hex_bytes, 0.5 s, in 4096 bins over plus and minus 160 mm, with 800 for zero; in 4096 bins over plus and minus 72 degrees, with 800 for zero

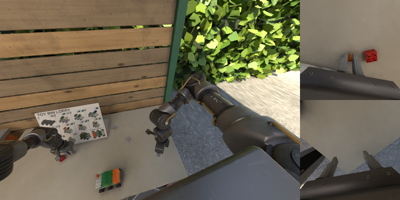R 64 664 246, 0 100 0, 27 0 96, 78. L -584 793 260, 0 100 0, -96 0 -30, 14. Base. Camera 815, 0 70 72, 100 0 0

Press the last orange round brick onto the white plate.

8008008008008008004B4B3856B5677FB7FF81AEF1800800800
